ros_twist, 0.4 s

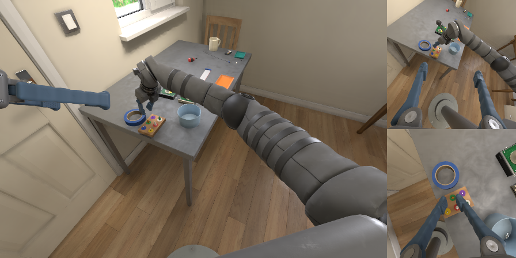R 724 65 115, 32 25 -91, 60 -80 -1, 23. L 405 149 420, 58 -47 -67, -45 -87 22, 124. Camera 97 -18 625, 65 -16 -74, -23 -97 0

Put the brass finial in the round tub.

right_twist: {linear: {x: 0.006, y: 0.003, z: -0.032}, angular: {x: 0.00, y: 0.00, z: 0.00}}
right_gripper: {position: 0.023}
left_twist: {linear: {x: 0.000, y: 0.000, z: 0.000}, angular: {x: 0.00, y: 0.00, z: 0.00}}
left_gripper: {position: 0.124}
